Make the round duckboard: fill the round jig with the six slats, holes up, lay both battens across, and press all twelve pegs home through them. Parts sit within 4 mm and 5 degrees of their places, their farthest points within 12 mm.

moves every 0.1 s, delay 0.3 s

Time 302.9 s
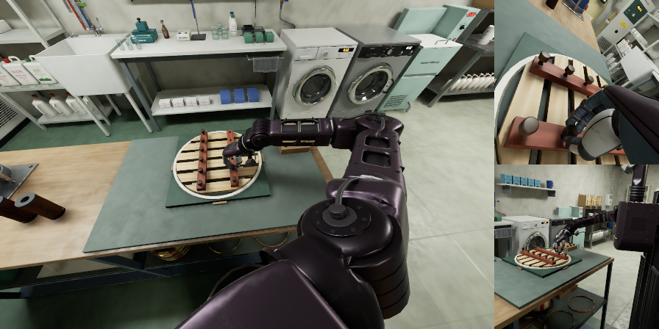C552 R482624345500600500406500534010t512527604i520550606m505549605r492536547l482535543e568568323 E462552

R500493500t500493500i500509499m500508500r500500501l500500501
R500487500t501494500i500509499m500508500r500497503l500500503
R503486501500501500500t501498500i500505499m500505500r500498505l500499503
R509489505500502500500i500501500m500501500r500499503l501497503
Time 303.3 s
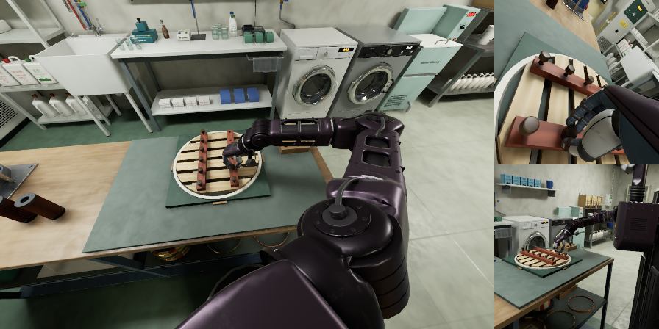C552 R482624344500600500406500534015t512524604i520552606m505552605r492536547l482535543e568568322 E462552

R522493514500506500500i500498500r500500502l501498503
R535497523500509500500r500500502l501499503
R544500528500511500500
R547500530500512500500r500500502
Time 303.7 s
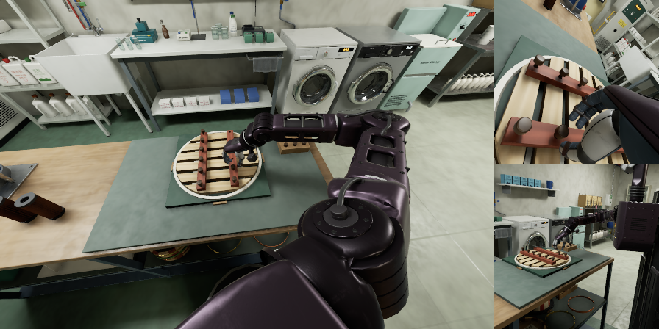C552 R484619346500600500406500535027t512520604i520560605m505559605r492534551l482534546e570566322 E462552

R548500531500512500500r500500502l500500501
R548500531500512499500
R549500531501512499500
R548500531501512500500r500500501
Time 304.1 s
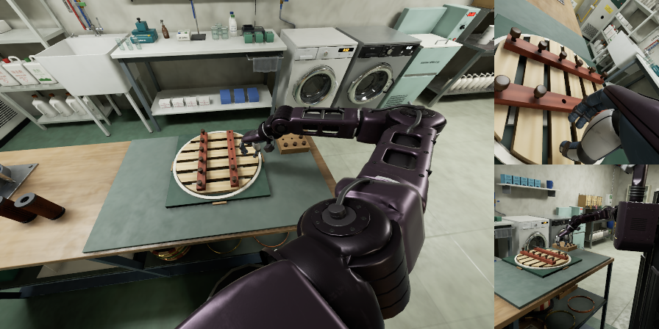C552 R500619357500600500413500549025t513520604i520558605m505558605r492534553l482533549e578559315 E462552

R548499531500512500500
R547499531500512499500
R548500531500513499500
R548501531500513500500
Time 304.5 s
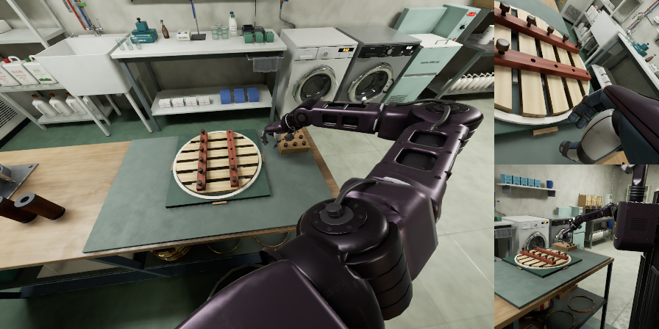C552 R520619370500600500422500563025t513520604i520558605m505558605r492534555l482533550e583554310 E462552

R548502531500512500500
R545505530501511499500
R537514525501510499500
R526525517500507499500
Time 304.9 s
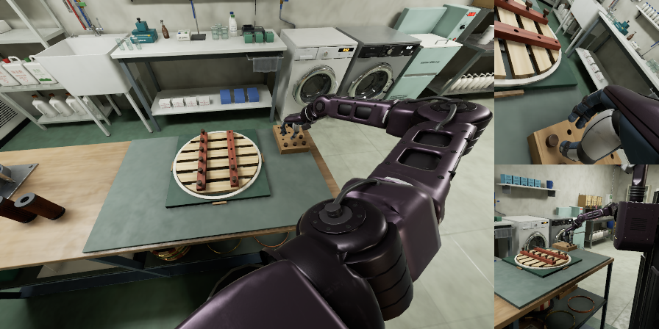C552 R540619383500600500434500575025t513520604i520558605m505558605r492534555l482533550e583553310 E462552

R513527509500504499500
R504523503
R500513499
hold
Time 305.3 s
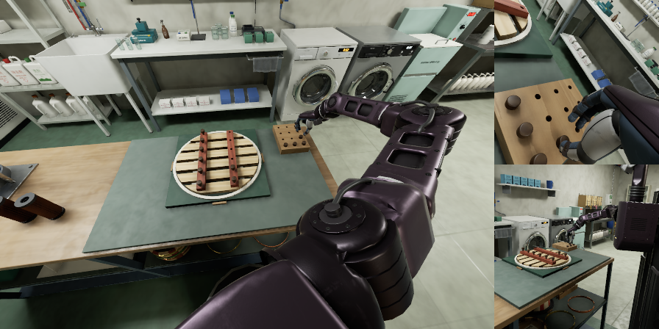C552 R556625393500600500445500584025t513520604i520558605m505558605r492534555l482533550e580558313 E462552

hold
hold
hold
R499500500t500504500i500495500m500495500
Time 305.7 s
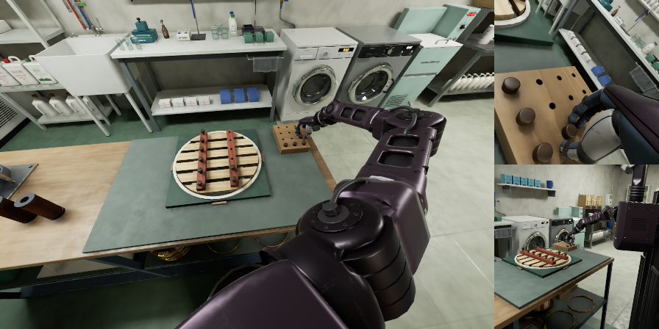C552 R558631394500600500446500584025t513520604i520558605m505558605r492534555l482533550e578561315 E462552

hold
R498500499t500504500i500495500m500495500
Rt500504500i500495500m500495500
Ri500495500m500495500
Rt500504500i500495500m500495500
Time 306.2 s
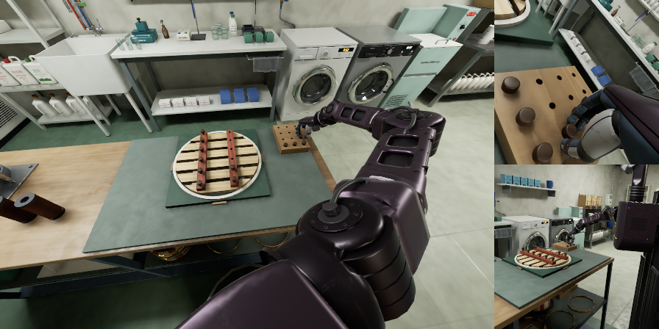C552 R558631394500600500446500584018t513524604i520554605m505554605r492534555l482533550e578561315 E462552

Rt500501500i500499500m500499500
R500498499t501507498i499497498m500497498r500500499
R500491499t501513496i498494498m500495497r500500497l500500498
R499482499t501516494i498492497m500493496l501500498
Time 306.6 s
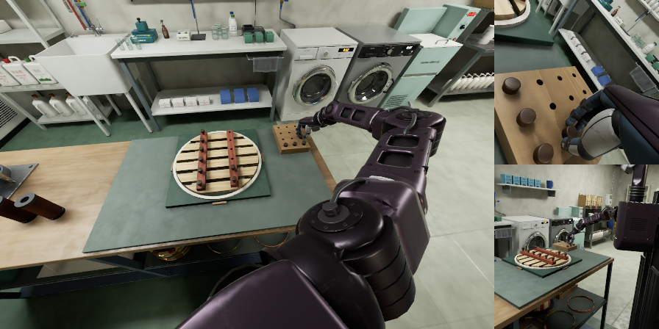C552 R557631394500600500446500584013t513525605i521550606m505550606r492534555l482533550e578561315 E462552

R498470499t501514495m500494497
R497464498t501514495i499491497m500493497r500500498l501500498
R489466494500497500500r500500498
R478474490500494500500r500500498l500500498
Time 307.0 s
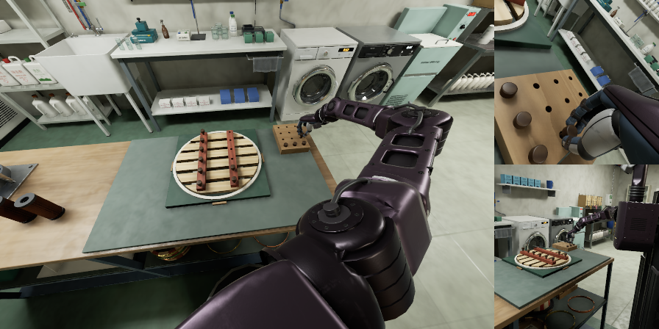C552 R557627394500600500446500584011t513527604i520550606m505549605r492534553l483533548e579559314 E462552

R464485484500491500500
R454494479500489500500r500500498l500500498
R448499476500488501500
R447500475500488501500
